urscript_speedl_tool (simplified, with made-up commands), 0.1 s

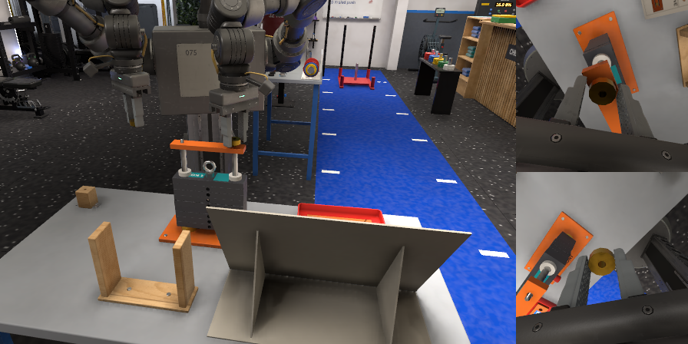R -306 292 890, 0 100 0, -69 0 72, 29. L -51 311 810, 0 100 0, -70 0 -72, 37. Base. Camera 591, 1 44 90, 100 -1 0

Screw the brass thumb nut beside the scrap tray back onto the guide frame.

right: speedl(in_tool([-0.002, 0.002, -0.010, 0.00, 0.01, -0.05]), a=5)
right: rq_move(199)
left: speedl(in_tool([0.000, 0.000, 0.000, 0.00, 0.01, -2.27]), a=5)
left: rq_move(170)
set_base([0.000, 0.000, 0.00])
